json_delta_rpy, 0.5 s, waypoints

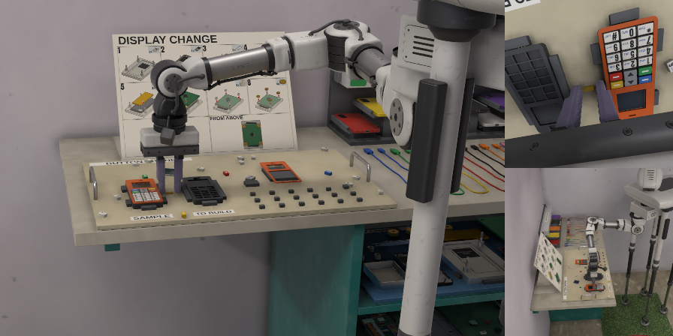R 743 142 26, 0 0 -100, 46 89 0, 21. Base. Camera -525 1120 633, 68 -65 -33, -68 -73 3

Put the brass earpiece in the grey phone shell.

{"arm": {"position": {"x": 0.1, "y": -0.3, "z": -2.7}, "rotation": {"roll": 0.0, "pitch": -0.1, "yaw": 0.0}, "grip": 0.08}}
